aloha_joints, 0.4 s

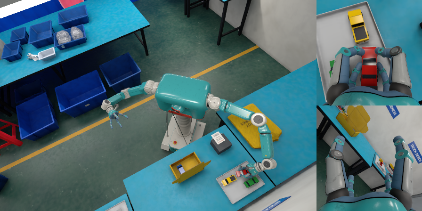R joints 3 56 32 106 130 -70 33, 418 -405 204, 50 86 -7, 86 -50 9, 126, tips 0 -73 123, 72 0 123, 0 72 123, -72 0 123. L joints 70 97 -92 68 -22 68 -143, 452 572 39, 30 -57 -76, -36 -81 46, 45, tips 0 26 121, 22 0 119, 0 -33 122, -34 0 123. Torso joints 317. Base. Camera 901 278 1522, -46 -28 -84, -35 93 -12
[1.218, 1.697, -1.614, 1.183, -0.381, 1.193, -2.494, 0.36, 0.000, 0.026, 0.121, 0.022, 0.000, 0.119, 0.000, -0.033, 0.122, -0.034, 0.000, 0.123, 0.058, 0.984, 0.565, 1.848, 2.275, -1.222, 0.577, 1.00, 0.000, -0.073, 0.123, 0.072, 0.000, 0.123, 0.000, 0.072, 0.123, -0.072, 0.000, 0.123, 0.317, 0.000, 0.000, 0.000]

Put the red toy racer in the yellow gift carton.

[1.318, 1.779, -1.549, 1.250, -0.474, 1.270, -2.349, 0.21, 0.000, 0.023, 0.120, 0.019, 0.000, 0.119, 0.000, -0.017, 0.117, -0.017, 0.000, 0.118, 0.058, 0.983, 0.566, 1.847, 2.275, -1.223, 0.577, 1.00, 0.000, -0.073, 0.123, 0.072, 0.000, 0.123, 0.000, 0.072, 0.123, -0.072, 0.000, 0.123, 0.317, 0.000, 0.000, 0.000]
